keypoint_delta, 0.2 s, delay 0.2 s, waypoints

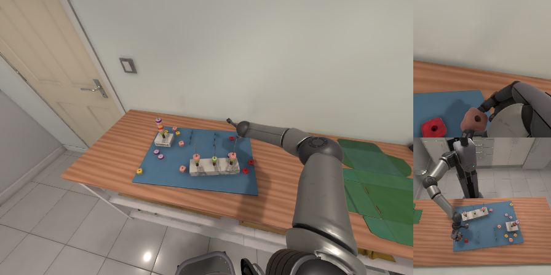R 197 567 573, -22 93 30, 80 0 59, 13, tips 13 20 104, 13 56 105, 5 36 60, -8 34 54. Base. Camera 636, 0 72 70, 100 0 0

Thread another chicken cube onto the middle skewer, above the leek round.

R449419439511501507490501492t501514496i502486496m501500495r500500497 B500500500
